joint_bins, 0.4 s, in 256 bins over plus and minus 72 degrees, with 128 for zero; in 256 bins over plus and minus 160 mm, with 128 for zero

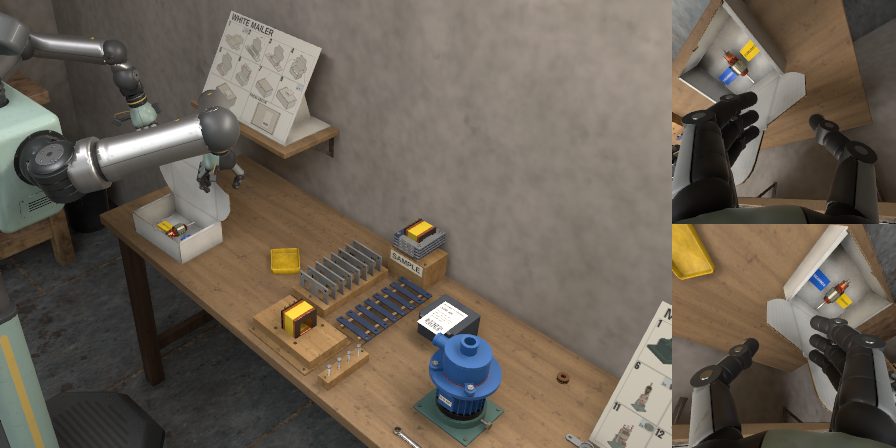R joints 110 41 -116 107 -56 8 24, 565 -145 1038, 17 25 -95, -68 73 7, 59, tips 0 -39 145, 23 38 146, 0 38 147, -23 38 147. L joints 96 46 -96 105 -70 2 19, 563 160 1039, 16 -25 -95, 67 74 -8, 59, tips 0 39 145, 23 -38 146, 0 -38 147, -23 -37 147. Torso joints 810. Base. Camera -506 -1590 2160, 60 55 -58, 69 -73 2

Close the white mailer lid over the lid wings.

125 126 128 127 130 126 128 121 128 128 128 128 128 128 128 128 128 128 128 128 125 127 127 127 130 126 128 120 128 128 128 128 128 128 128 128 128 128 128 128 128 128 128 128
